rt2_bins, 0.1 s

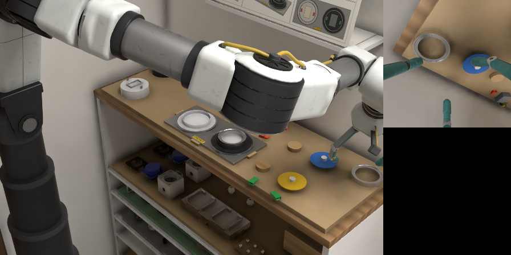R 598 -486 941, 37 32 -87, -22 94 25, 95, tips 0 -54 199, 47 27 200, -47 27 199. Base. Camera -375 -1000 1688, 56 63 -55, 74 -67 -2

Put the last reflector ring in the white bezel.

0 131 125 122 128 128 128 116 128 128 128 128 128 128 128 128 128 128 128 128
